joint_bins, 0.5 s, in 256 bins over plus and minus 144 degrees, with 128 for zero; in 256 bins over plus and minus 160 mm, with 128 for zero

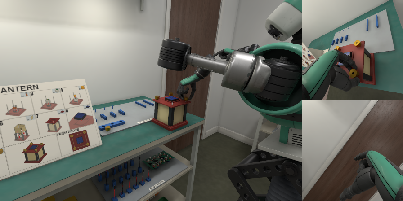R joints 67 96 -48 121 -135 34 -125, 564 -383 329, 65 0 -76, 76 -1 65, 72, tips 16 -12 123, 15 106 123, 6 44 74, -10 40 66, -21 39 59. L joints 110 28 -99 115 65 -99 116, 474 52 157, 0 -1 -100, -85 -53 0, 22, tips 15 -26 124, 23 -62 125, 6 -63 126, -10 -41 66, -21 -39 60. Torso joints 224. Base. Camera -97 763 416, 74 -61 -30, -63 -78 4

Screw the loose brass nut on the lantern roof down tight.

128 128 128 128 128 128 128 190 128 128 128 128 128 128 128 128 128 128 128 128 128 128 128 126 145 129 134 130 160 75 9 129 116 125 128 132 127 128 133 126 128 128 126 128 128 126 127 128 128 128
